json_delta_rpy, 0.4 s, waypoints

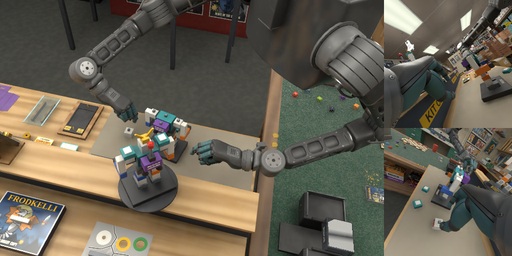R 459 -204 99, -15 1 -99, -56 82 9, 30, tips 15 15 124, 15 78 125, 7 43 74, -10 40 66. L 320 73 130, 62 -44 -65, -53 38 -76, 21, tips 14 -21 125, 15 -72 126, 6 -43 75, -10 -40 66. Base. Camera 659 606 979, -33 -57 -75, -90 44 6

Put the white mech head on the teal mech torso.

{"right": {"position": {"x": 0.4, "y": -0.4, "z": -17.4}, "rotation": {"roll": -0.8, "pitch": -8.5, "yaw": 15.3}, "thumb": {"thumb_x": 0.0, "thumb_y": -0.2, "thumb_z": 0.0}, "index": {"index_x": 0.1, "index_y": -0.3, "index_z": -0.2}, "middle": {"middle_x": 0.0, "middle_y": 0.0, "middle_z": 0.1}, "ring": {"ring_x": 0.0, "ring_y": 0.0, "ring_z": 0.1}}, "left": {"position": {"x": 0.2, "y": -0.4, "z": 0.2}, "rotation": {"roll": 0.0, "pitch": -0.1, "yaw": -0.2}, "thumb": {"thumb_x": 0.1, "thumb_y": 1.0, "thumb_z": 0.0}, "index": {"index_x": -0.1, "index_y": 0.5, "index_z": -0.3}, "middle": {"middle_x": 0.0, "middle_y": 0.0, "middle_z": 0.1}, "ring": {"ring_x": 0.0, "ring_y": 0.0, "ring_z": 0.1}}}
